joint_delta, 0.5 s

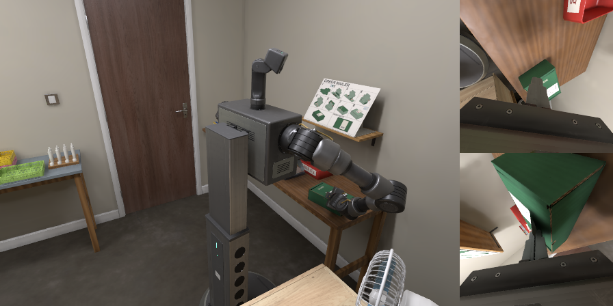R joints 54 42 -120 103 36 -19 -14, 499 -124 88, 65 65 -39, -50 -2 -87, 0. L joints 57 34 -71 110 -64 -32 20, 511 106 155, 31 -42 -85, 72 -48 50, 0. Torso joints 854. Base. Camera -690 -865 928, 52 75 -41, 82 -57 -1

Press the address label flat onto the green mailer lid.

R500501500499499502501499 L541302474265509548407500 B500500500
